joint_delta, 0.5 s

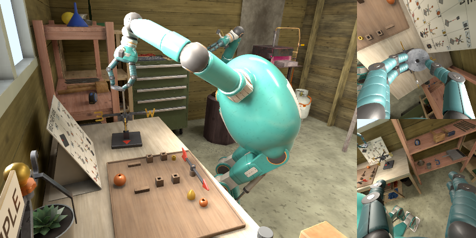R joints 57 74 72 139 -55 112 -38, 286 -295 361, 70 51 -50, 48 -85 -21, 126, tips 0 -75 146, 12 74 147, -12 74 147. L joints -17 123 70 88 -81 101 33, 505 443 297, 21 21 -95, 96 15 24, 35, tips 0 27 146, 12 -25 147, -12 -25 147. Torso joints 347. Base. Camera 20 1261 525, 26 -89 -37, -96 -29 2

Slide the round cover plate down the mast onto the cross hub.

R499496500503500501500500 L441639558348669561431485t500471488i500522493m500522492 T502 B500500500
